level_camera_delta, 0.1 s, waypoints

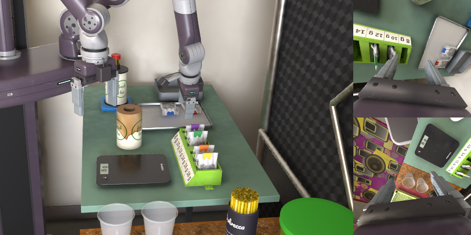R -183 512 1152, 0 100 0, 72 0 69, 94. L 61 654 1483, -2 95 32, -23 -32 92, 71. Base. Camera 793, 2 42 91, 100 -5 0

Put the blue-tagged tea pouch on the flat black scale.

R500500500 L486508564502538515501 B500500499
